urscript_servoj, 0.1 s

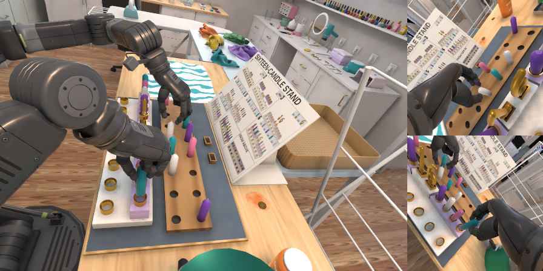R joints 110 58 -74 108 -91 81 -152, 492 -219 167, -1 -1 -100, 91 42 -1, 12, tips 15 34 124, 24 61 125, 6 61 125, -10 43 56, -22 42 51. L joints 106 27 -80 91 74 -75 41, 572 38 116, 0 0 -100, -91 42 0, 28, tips 15 -25 125, 24 -68 126, 6 -68 125, -10 -41 66, -21 -40 59. Torso joints 214. Base. Camera 492 -510 508, 26 74 -62, 96 -17 20
servoj([1.9282, 1.0054, -1.2889, 1.8888, -1.5915, 1.4192, -2.6557]) # right
rq_move(223) # right
set_thumb([0.015, 0.034, 0.124]) # right
set_index([0.024, 0.061, 0.125]) # right
set_middle([0.006, 0.061, 0.125]) # right
set_ring([-0.010, 0.043, 0.056]) # right
set_little([-0.022, 0.042, 0.051]) # right
servoj([1.8488, 0.4729, -1.4032, 1.5843, 1.3000, -1.3090, 0.7118]) # left
rq_move(180) # left
set_thumb([0.015, -0.025, 0.125]) # left
set_index([0.024, -0.068, 0.126]) # left
set_middle([0.006, -0.068, 0.125]) # left
set_ring([-0.010, -0.041, 0.066]) # left
set_little([-0.021, -0.040, 0.059]) # left
set_torso([0.214])
set_base([0.000, 0.000, 0.0000])

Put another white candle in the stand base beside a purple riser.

servoj([1.9295, 1.0029, -1.2884, 1.8884, -1.5916, 1.4206, -2.6535]) # right
rq_move(255) # right
set_thumb([0.016, 0.047, 0.119]) # right
set_index([0.023, 0.053, 0.123]) # right
set_middle([0.006, 0.055, 0.122]) # right
set_ring([-0.010, 0.043, 0.055]) # right
set_little([-0.021, 0.041, 0.051]) # right
servoj([1.8482, 0.4777, -1.4021, 1.5869, 1.3011, -1.3094, 0.7094]) # left
rq_move(178) # left
set_thumb([0.015, -0.026, 0.125]) # left
set_ring([-0.010, -0.041, 0.065]) # left
set_base([0.000, 0.000, 0.0002])
